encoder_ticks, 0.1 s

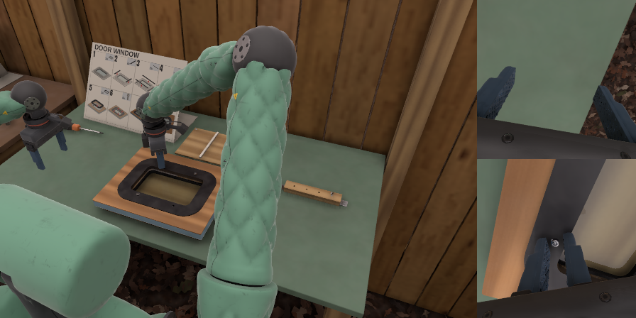R joints 135 4 -138 101 -41 52 127, 722 80 70, 0 -1 -100, -93 -36 0, 17. L joints 112 70 -99 118 -79 96 -54, 642 395 122, 0 0 -100, -98 22 0, 88. Torso joints 490. Base. Camera -175 -299 870, 76 11 -64, 14 -99 1
3588,2099,478,3193,1584,2644,3490,17,3319,2842,917,3394,1154,3143,1431,88,490,0,0,2048

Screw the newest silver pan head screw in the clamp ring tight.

3510,2172,585,3193,1443,2726,3293,17,3319,2843,917,3394,1154,3143,1430,88,490,0,0,2048
